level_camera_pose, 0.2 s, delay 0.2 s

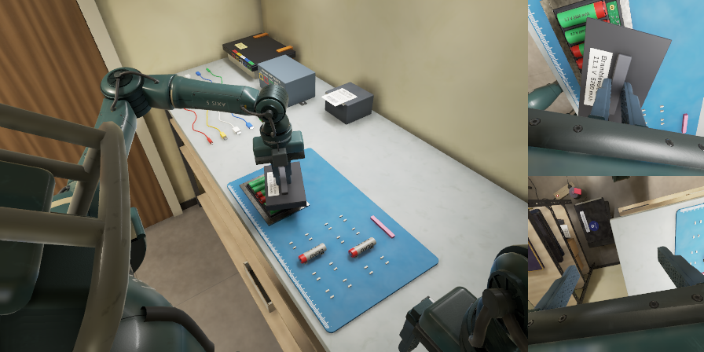R 150 395 84, 0 100 0, -48 0 88, 110. L -9 546 576, 5 100 -1, 100 -4 4, 15. Base. Camera 634, -7 68 73, 99 10 0
R538599271500600500452500588110 L498636394505600499600496504015 B500500500

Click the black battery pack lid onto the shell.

L489640401506600499589495545008
